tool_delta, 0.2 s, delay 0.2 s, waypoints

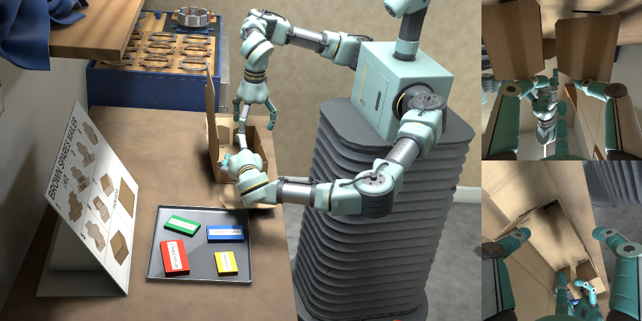R 92 821 1553, 0 100 0, 63 0 -78, 106, tips 0 -61 147, 53 30 147, -53 31 147. L 60 834 1421, -16 14 98, -83 52 -21, 49, tips 0 32 146, 29 -16 147, -28 -16 147. Base. Camera 1787, 4 52 85, 100 -8 0

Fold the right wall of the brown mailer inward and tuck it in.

R499500500501500500501t500500500i500500500m500500500 L510506501500500501509t500501501i514505500m500500500 B501500500
